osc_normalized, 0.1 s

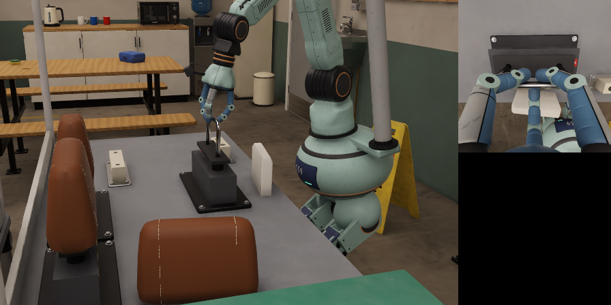R 424 142 221, 23 -1 -97, -57 -81 -12, 14, tips 0 -15 146, 10 4 145, -17 9 146. Base. Camera 853 1421 566, -34 -89 -31, -94 35 1

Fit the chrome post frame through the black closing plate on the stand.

[-0.006, 0.001, 0.041, 0.000, 0.000, 0.000, 0.27, 0.000, -0.012, -0.001, 0.017, 0.008, 0.003, -0.017, 0.006, -0.003, 0.000, 0.000, 0.000]
